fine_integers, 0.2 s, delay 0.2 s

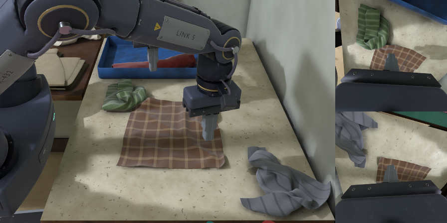R 555 -133 118, -1 0 -100, -98 -18 1, 0. L 457 167 132, 0 0 -100, 99 12 0, 0. Base. Camera 398 -712 611, 9 80 -59, 99 -11 0
55537,-13349,11771,24121,-20054,-51,0,45655,16700,13171,-20850,-23471,-9,0,0,0,0

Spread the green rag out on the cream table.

56409,-13497,11825,24415,-19701,-20,353,45011,16672,13386,-20526,-23773,-22,315,0,1,1
